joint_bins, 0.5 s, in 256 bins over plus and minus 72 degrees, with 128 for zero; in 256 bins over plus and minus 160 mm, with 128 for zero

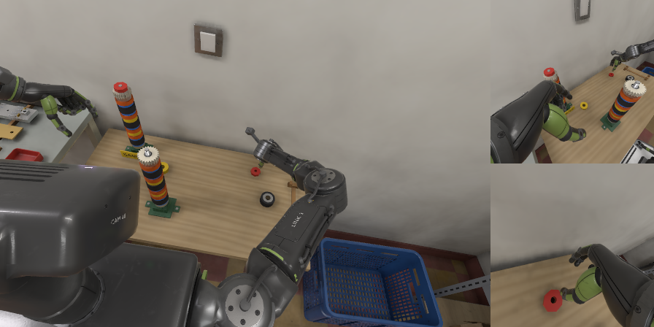R joints 88 35 -121 72 53 -52 111, 639 -298 52, 13 13 -98, 70 -72 0, 57, tips 15 13 124, 23 84 125, 6 84 125, -10 40 65, -21 39 59. L joints 63 73 -39 108 107 -72 23, 437 260 337, -17 -47 -87, -94 34 0, 48, tips 15 -4 125, 15 -90 126, 6 -43 74, -10 -41 66, -22 -39 59. Torso joints 371. Base. Camera -17 -174 868, 61 -3 -79, 11 -99 13

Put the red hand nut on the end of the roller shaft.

132 127 124 139 126 129 107 157 128 128 128 128 128 128 128 128 128 128 129 128 128 128 128 128 128 128 128 128 128 128 126 128 128 128 128 128 128 128 128 128 128 128 128 128 128 128 128 128 128 128
